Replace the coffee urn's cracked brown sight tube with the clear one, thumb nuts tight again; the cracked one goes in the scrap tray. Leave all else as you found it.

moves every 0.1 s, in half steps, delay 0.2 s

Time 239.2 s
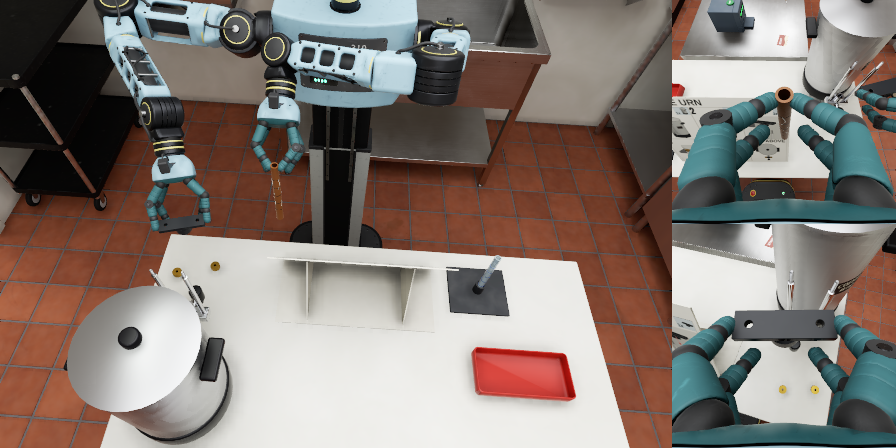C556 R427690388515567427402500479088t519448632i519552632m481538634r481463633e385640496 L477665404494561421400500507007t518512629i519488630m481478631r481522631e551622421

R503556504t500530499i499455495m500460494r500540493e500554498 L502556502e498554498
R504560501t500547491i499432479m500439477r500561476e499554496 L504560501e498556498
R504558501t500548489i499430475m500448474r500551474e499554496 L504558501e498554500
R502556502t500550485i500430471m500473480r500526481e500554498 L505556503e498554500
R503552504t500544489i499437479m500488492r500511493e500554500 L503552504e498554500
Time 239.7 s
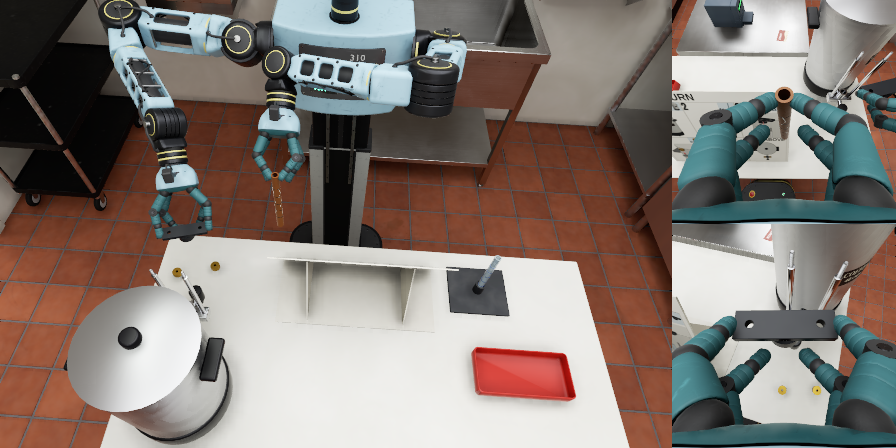C556 R426698388516567427402500479085t519451632i519552632m481512628r481489628e385647496 L476674405494561421400500507007t518512629i519488630m481478631r481522631e550630421

R503550504t500538493i499445486m500496497r500503498e500554500 L503550504e498554500
R503550504t500530496i499454492m500505501r500494502e500554498 L503550504e498554500
R502550502t500523498i499462496m500512504r500487504e500554498 L502550502e498554500
R502550502t500519499i499467498m500516504r500484505e500554498 L502550502e498554500
R502548502t500517500i499471499m500516504r500484504e500554500 L502548502e498552500
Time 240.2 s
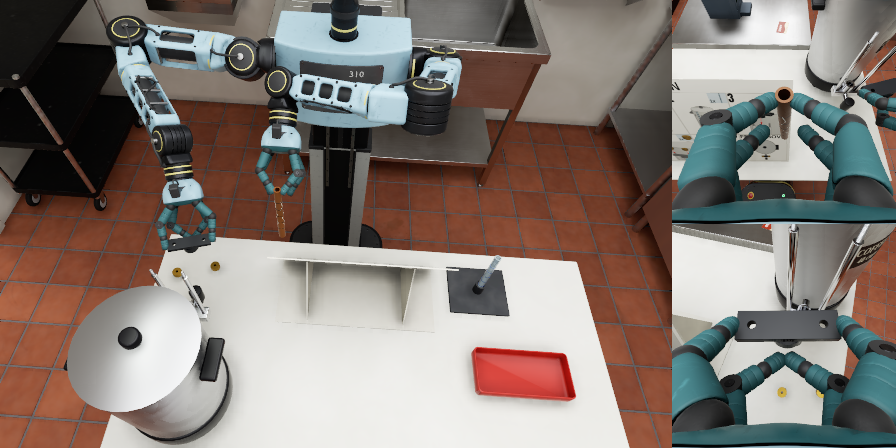C556 R426709388516567427402500479085t519453631i519554631m481507625r481495624e385658496 L476684405494561421400500507007t518512629i519488630m481478631r481522631e550641421

R503542504t500514500i499475500m500514503r500486503e500550500 L503542504e500548502
R503526504t500512500i499478500m500512502r500488502e500540502 L503528504e500536502
Rt500511500i499480500m500510501r500490501
Ri499482501m500508501r500492501
Rt500510501i499483501m500506500r500494500
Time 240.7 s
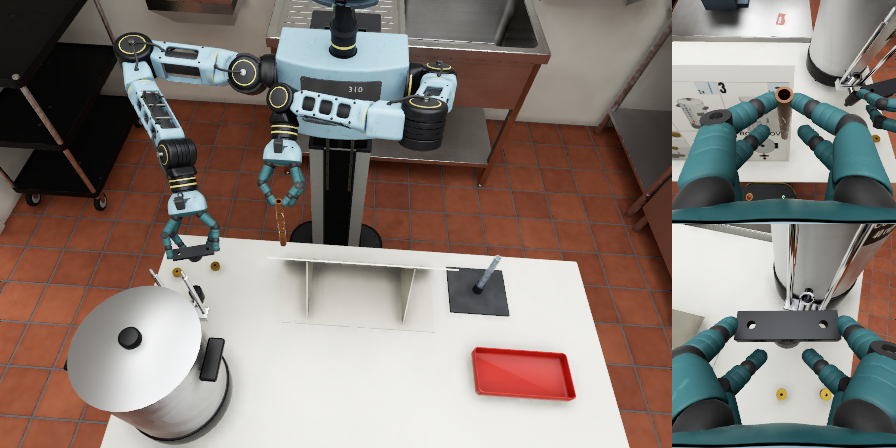C556 R426719388516567427402500479086t519452630i519554630m481528631r481473630e385668496 L476694405494561421400500507007t518512629i519488630m481478631r481522631e550651421

Ri499484501m500505500r500495500
Ri499485501
R502500502i499485501m500503500
Rt500509500i499486501r500498500 L510496498501502496500
Ri499486501 L539484488507514483500e545470501
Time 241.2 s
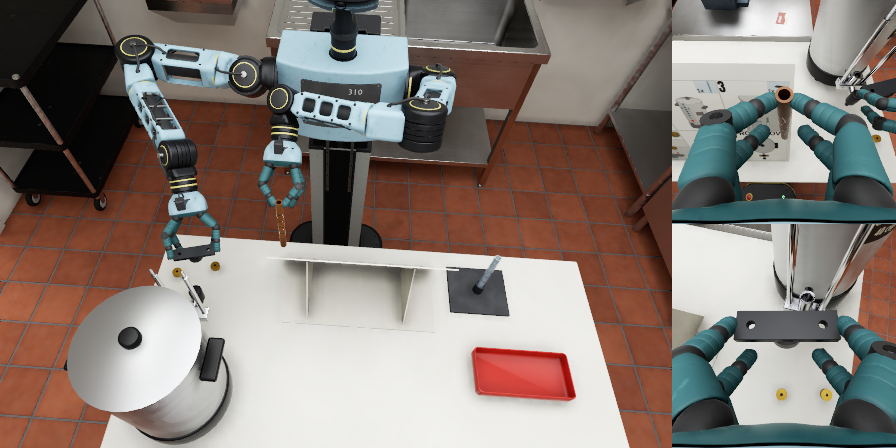C556 R426720388516567427402500479087t519451631i519554630m481538631r481464631e385669496 L476695405494561421400500507007t518512629i519488630m481478631r481522631e551652421

Ri499486501 L573470476515526467500e583458499
Ri499486501m500501500r500499500 L610456464521538454500
Ri499486501 L631448459526544445500
Ri499486501 L643446457527548443500
Ri499486501 L645448459527550443500
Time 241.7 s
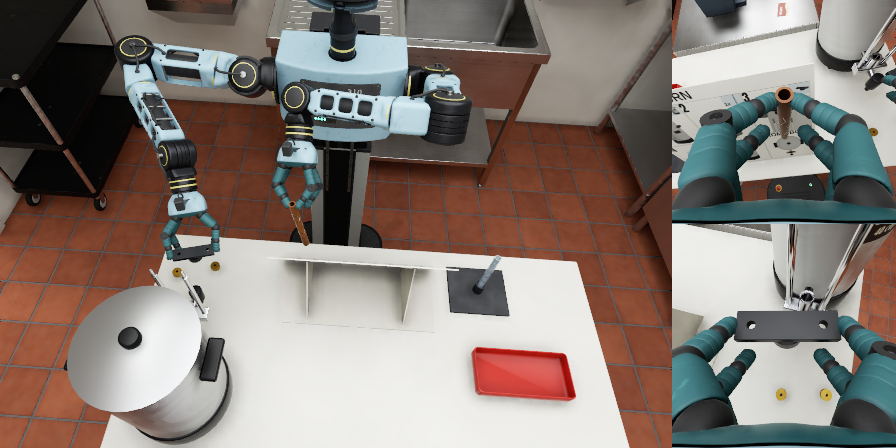C556 R426720388516567427402500479087t519451630i519555630m481539631r481462631e385670496 L488690400495569427404517523007t518512629i519488630m481478631r481522631e562647421

Ri499486501 L646452461526552445500
Ri499486501r500499500 L648456463526552447500
Ri499486501 L652464462524550450500
L654472462523548452500
L656484461519546456500
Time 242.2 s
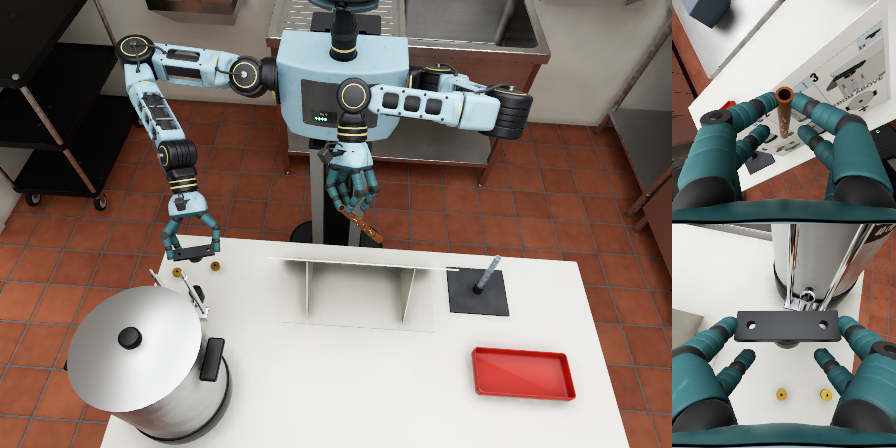C556 R426720388516567427402500479087t519452630i519555630m481539631r481462631e385669496 L517681392500582442431542559007t518512630i519488630m481478631r481522631e591646424

L656496459518544459500
L653510456516542463500
L650524450515538467500
L645538447514534472500
L639552442512530476500e560544545
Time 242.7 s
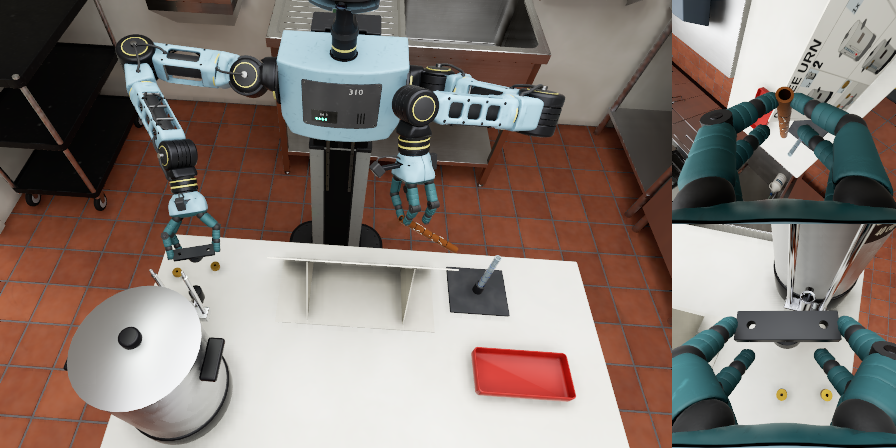C556 R426720388516567427402500479087t519452630i519555630m481539631r481461631e385669496 L549679383508588452468548582007t518512630i519488630m481478631r481522631e612652433

L632564439509526478500e549542541
L625574434507522483500e540540536
L617584431506518485500
L610592428504516487500
L602598427502512489500
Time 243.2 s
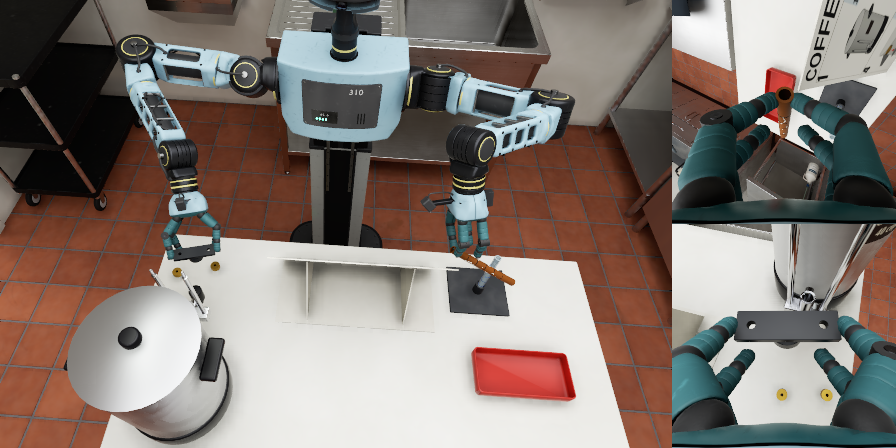C556 R427720388516567427402500479087t519452630i519555630m481539631r481461631e385670496 L576691371512590457493543590007t518512630i519489630m481478631r481522631e624661442

L595602424501510492500
L589606423501508492500
L585608422501508494500
L579610421
L574612419499504496500
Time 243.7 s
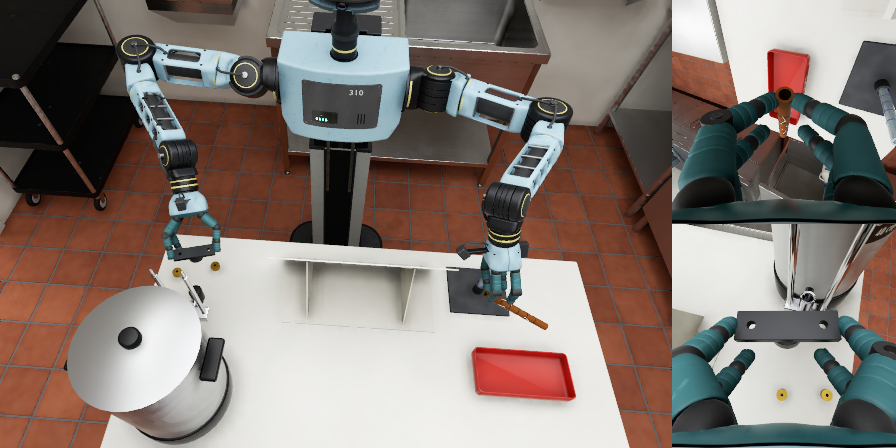C556 R427720388515567427402500479087t519452630i519555630m481539631r481461631e385670496 L596712355513590459503541591007t518512630i519489630m481478631r481522631e627669444

L567614425
L558612434
L540604455
L522594474
L506584487
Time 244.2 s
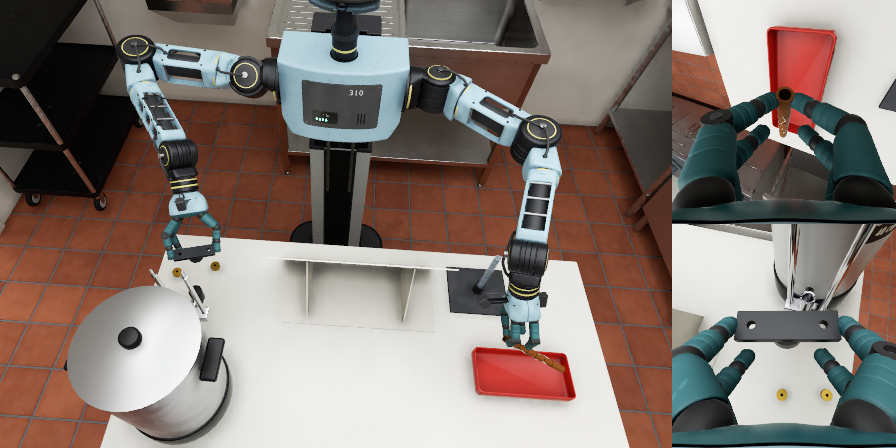C556 R427720388515567427402500479087t519452630i519555630m481539631r481461631e385670496 L609733340514591460506540592007t518513630i519489630m481478631r481522631e622676436

L494578491e477526481
L484574488e470526476
L477570481e461528472
L474568476e452534467
L478568473e443536462
